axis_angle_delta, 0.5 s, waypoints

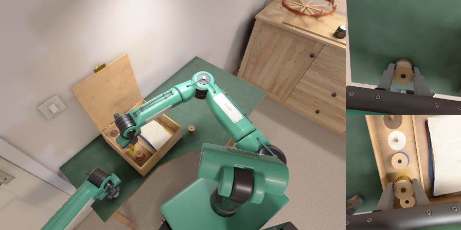R 527 116 144, 17 4 -99, 25 -97 0, 36. L 404 295 26, 1 0 -100, 25 -97 1, 36. Base. Camera 29 182 1019, 48 -31 -82, -57 -82 -2

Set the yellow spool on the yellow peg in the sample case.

right position: -0.1 0.1 -1.3; gripper: 3.1
left position: 0.0 0.0 0.0; rotation: 0.81 -0.54 -0.23 0.1; gripper: 3.1
base: 0.0 0.0 0.0
